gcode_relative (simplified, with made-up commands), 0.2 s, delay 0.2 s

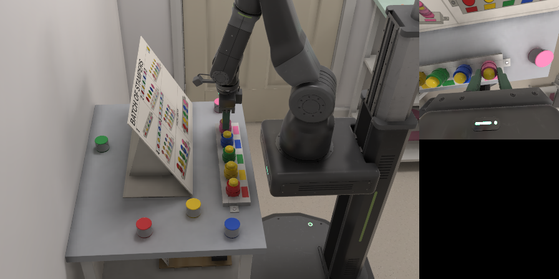R 278 -133 55, 0 0 -100, -6 -100 0, 35. Base. Camera 385 1047 1013, -4 -75 -66, -100 5 0

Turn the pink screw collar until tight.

G91 G1 X0.4 Y0.3 Z-0.1 A0.0 B0.0 C0.0 S45.1
